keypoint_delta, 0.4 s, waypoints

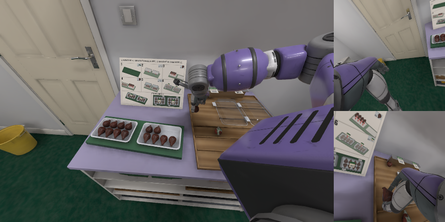R 144 381 441, -4 100 -5, 56 7 82, 19, tips 15 24 124, 15 70 126, 6 45 62, -10 43 55. L -531 171 -141, 0 100 0, 57 0 -82, 96, tips 15 12 123, 21 -106 124, 4 -106 125, -13 -107 122. Base. Head -34 42. Camera 1283, 0 68 74, 100 0 0

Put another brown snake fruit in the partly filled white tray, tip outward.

R416511450501500515490498485t501511498i501489498m500500500r500499501 L500501500499499500499499500 B500500500 E501500
